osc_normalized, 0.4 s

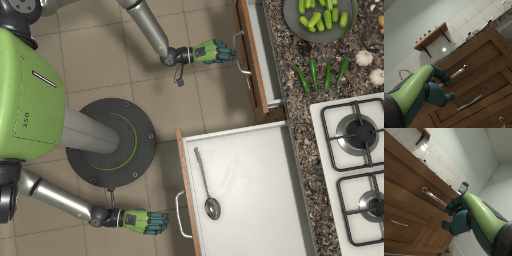R 394 -312 17, 77 -4 -64, 63 -4 77, 19, tips 15 30 124, 21 64 125, 4 64 125, -12 65 122, -28 67 109. L 613 277 16, 82 9 -57, -57 -8 -82, 20, tips 15 -29 124, 24 -64 125, 6 -65 126, -10 -40 66, -22 -39 60. Camera 492 -144 1196, -1 13 -99, 100 4 0

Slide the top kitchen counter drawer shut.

[0.000, 0.000, 0.000, 0.000, 0.000, 0.000, 0.59, 0.000, 0.000, 0.000, 0.000, 0.000, 0.000, 0.000, 0.000, 0.000, 0.000, 0.000, 0.000, 0.000, 0.000, 0.000, 0.404, 0.082, -0.005, -0.005, -0.027, 0.019, 0.53, 0.000, 0.000, 0.000, 0.000, 0.000, 0.000, -0.002, 0.005, -0.007, 0.000, 0.000, 0.000, 0.000, 0.000, 0.000]
